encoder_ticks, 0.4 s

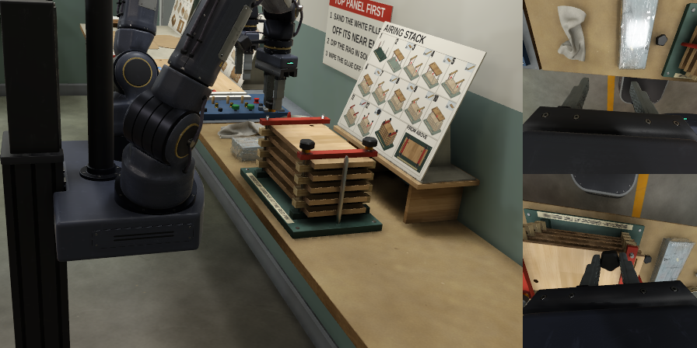R joints -40 37 9 90 -20 69 -136, 378 78 226, 0 0 -100, -22 97 0, 30. L joints 7 10 -13 97 -18 67 -14, 400 392 227, 0 0 -100, 0 -100 0, 66. Torso joints 511. Base. Camera -149 -1287 606, 33 87 -36, 94 -32 8
1594,2474,2146,3071,1823,2836,503,30,2130,2163,1900,3151,1843,2812,1892,66,511,0,0,2048

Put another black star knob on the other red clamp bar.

1579,2514,2148,3034,1820,2837,519,0,2131,2163,1900,3151,1843,2812,1891,66,511,0,0,2048
